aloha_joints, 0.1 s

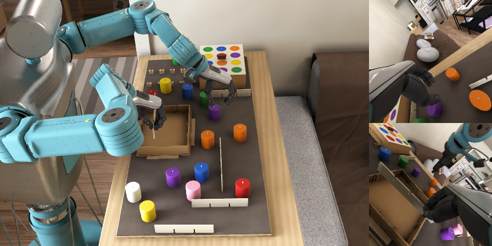R joints 113 15 -93 129 60 -95 106, 414 0 112, 6 -1 -100, 99 14 6, 0, tips 16 40 124, 24 54 125, 7 52 126. L joints 110 22 -93 89 62 -84 80, 619 90 127, 0 1 -100, -98 -21 0, 31, tips 15 -24 124, 24 -70 125, 7 -70 125. Torso joints 226. Base. Camera 600 -1106 997, -6 78 -62, 100 3 -6
[1.924, 0.382, -1.622, 1.551, 1.077, -1.466, 1.403, 0.32, 0.015, -0.024, 0.124, 0.024, -0.070, 0.125, 0.007, -0.070, 0.125, 1.980, 0.268, -1.631, 2.258, 1.055, -1.656, 1.848, 0.00, 0.016, 0.040, 0.124, 0.024, 0.054, 0.125, 0.007, 0.052, 0.126, 0.226, 0.000, 0.000, 0.000]

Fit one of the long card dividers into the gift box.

[1.892, 0.369, -1.628, 1.561, 1.051, -1.399, 1.360, 0.33, 0.015, -0.024, 0.124, 0.024, -0.071, 0.126, 0.007, -0.070, 0.125, 1.958, 0.204, -1.680, 2.240, 1.027, -1.684, 1.947, 0.00, 0.018, 0.051, 0.120, 0.023, 0.049, 0.123, 0.006, 0.047, 0.123, 0.226, 0.000, 0.000, 0.000]
